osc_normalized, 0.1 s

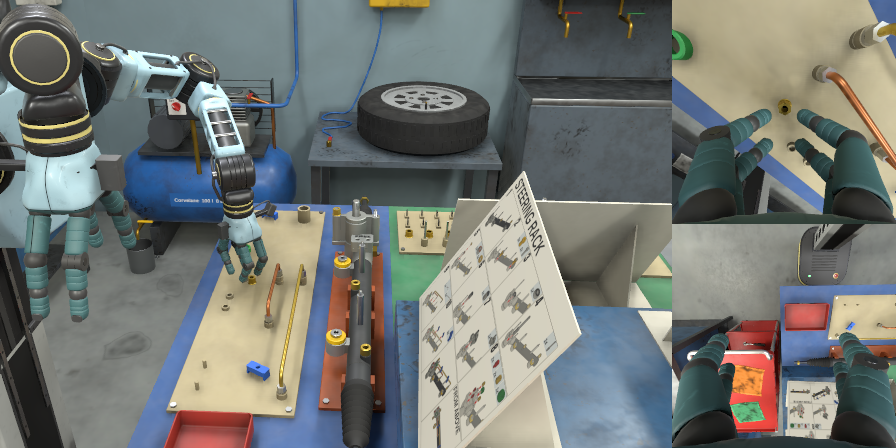R 308 -361 411, 0 0 -100, 0 100 0, 112, tips 19 -66 131, 19 66 131, -19 66 131, -19 -66 131. L 332 222 42, 0 0 -100, 74 -68 0, 25, tips 19 21 131, 19 -21 131, -19 -20 131, -19 20 131. Base. Camera 594 -893 757, -5 88 -47, 100 6 0

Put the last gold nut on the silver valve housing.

[0.000, 0.000, 0.000, 0.000, 0.000, 0.000, -1.00, 0.000, 0.000, 0.000, 0.000, 0.000, 0.000, 0.000, 0.000, 0.000, 0.000, 0.000, 0.000, 0.000, -0.003, -0.023, 0.000, 0.001, 0.022, 0.54, 0.000, 0.000, 0.000, 0.000, 0.000, 0.000, 0.000, 0.000, 0.000, 0.000, 0.000, 0.000, 0.000, 0.000, 0.000]
